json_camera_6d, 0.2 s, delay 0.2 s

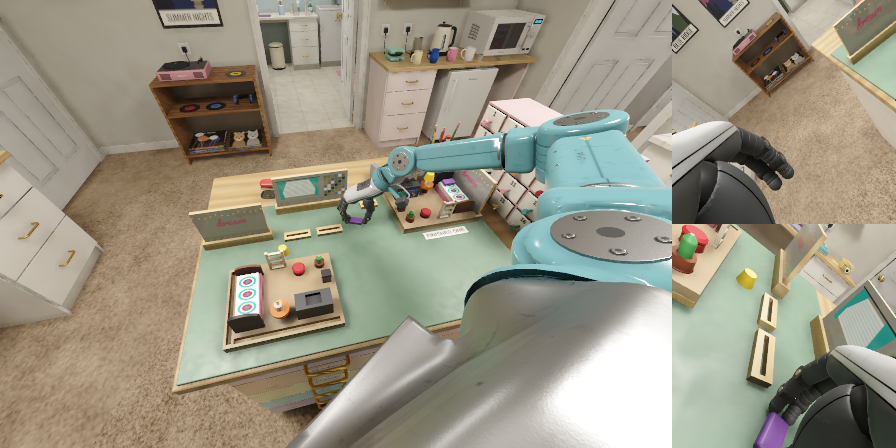R 58 -15 710, 0 68 73, -98 -14 14, 33, tips 15 22 125, 24 70 126, 6 71 126. L -459 244 235, 0 67 74, 37 68 -63, 60, tips 15 -9 125, 24 -84 125, 7 -84 125. Base. Head -42 47. Camera 534, 0 -68 -73
{"right": {"position": [0.058, -0.015, 0.710], "rotation": [-0.199, 0.719, -0.665, -0.980, -0.144, 0.138], "gripper": 0.033, "thumb": [0.015, 0.022, 0.125], "index": [0.024, 0.070, 0.126], "middle": [0.006, 0.071, 0.126]}, "left": {"position": [-0.459, 0.244, 0.235], "rotation": [0.929, -0.276, 0.247, 0.371, 0.685, -0.627], "gripper": 0.060, "thumb": [0.015, -0.009, 0.125], "index": [0.024, -0.084, 0.125], "middle": [0.007, -0.084, 0.125]}, "base": [0.000, 0.000, 0.000], "head": [-0.735, 0.822]}

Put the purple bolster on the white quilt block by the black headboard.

{"right": {"position": [0.058, -0.019, 0.706], "rotation": [-0.199, 0.719, -0.665, -0.980, -0.144, 0.138], "gripper": 0.017, "thumb": [0.016, 0.033, 0.122], "index": [0.023, 0.064, 0.124], "middle": [0.006, 0.066, 0.123]}, "left": {"position": [-0.459, 0.244, 0.236], "rotation": [0.929, -0.276, 0.247, 0.371, 0.685, -0.628], "gripper": 0.059, "thumb": [0.015, -0.010, 0.125], "index": [0.024, -0.084, 0.125], "middle": [0.007, -0.083, 0.125]}, "base": [0.000, 0.000, 0.000], "head": [-0.736, 0.822]}
